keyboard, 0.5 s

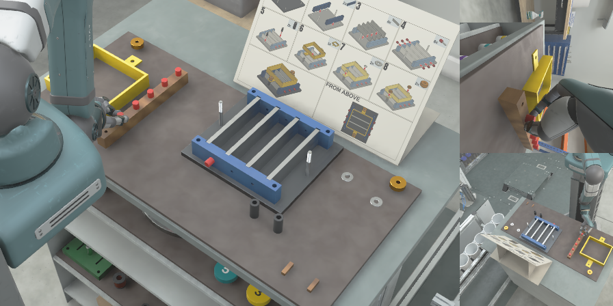R -231 1027 1032, 59 64 49, -65 0 76, 1, tips 15 34 124, 17 57 125, 6 44 68. Base. Camera 1079, 0 74 67, 100 0 0

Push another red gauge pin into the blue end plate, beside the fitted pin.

> r32 x1 middle 0 0 -5
